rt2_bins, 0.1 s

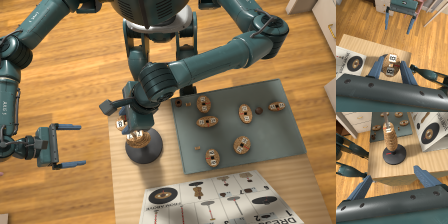R 563 -209 185, -21 67 -71, 96 30 0, 110. L 524 -20 329, 14 -52 -84, -97 -26 0, 44. Base. Camera 694 152 900, -33 -10 -94, -4 100 -9

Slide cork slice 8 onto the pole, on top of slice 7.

0 128 128 128 128 128 128 0 128 127 127 128 128 128 167 128 128 128
